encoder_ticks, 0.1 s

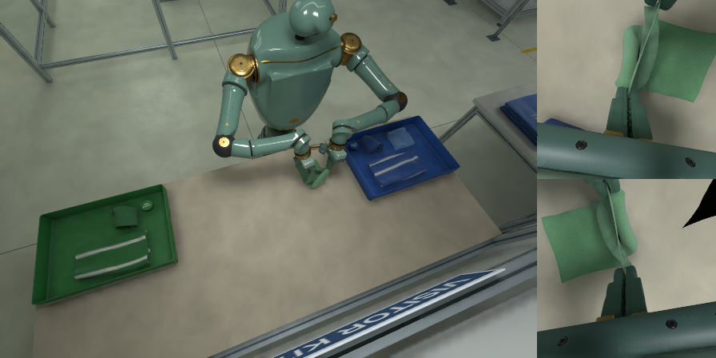R joints 76 33 -86 117 85 -87 20, 434 -47 127, 23 28 -93, 97 -3 23, 2. L joints 79 29 -89 113 90 -97 25, 440 58 122, 23 -12 -97, -97 -1 -23, 2. Torso joints 343. Base. Camera 870 -439 1094, -42 19 -89, 34 94 4
2916,2424,1064,3376,3011,1060,2275,2,2949,2374,1033,3337,3067,939,2334,2,343,0,0,2048

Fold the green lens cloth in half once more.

2898,2437,1050,3438,2941,1049,2337,3,2946,2376,1008,3390,3023,915,2406,5,343,0,0,2048
